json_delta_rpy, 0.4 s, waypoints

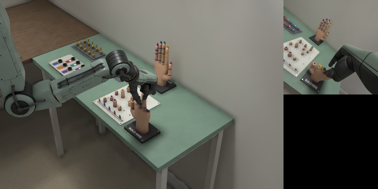R 548 -8 169, 3 0 -100, 93 35 3, 5, tips 19 40 148, 21 74 149, 9 54 76, -13 52 68. Base. Camera 75 -1067 1066, 32 73 -60, 91 -41 0

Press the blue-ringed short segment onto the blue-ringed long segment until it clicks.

{"arm": {"position": {"x": -13.6, "y": 99.2, "z": -12.9}, "rotation": {"roll": 0.0, "pitch": 0.7, "yaw": 22.9}, "grip": 0.11, "thumb": {"thumb_x": 0.0, "thumb_y": -5.7, "thumb_z": 0.0}, "index": {"index_x": -0.6, "index_y": 4.4, "index_z": 0.9}, "middle": {"middle_x": -0.5, "middle_y": -2.6, "middle_z": 9.8}, "ring": {"ring_x": 0.1, "ring_y": -3.4, "ring_z": 10.3}}, "base": {"forward": 0.1, "left": 0.0, "turn_left": 0.0}}
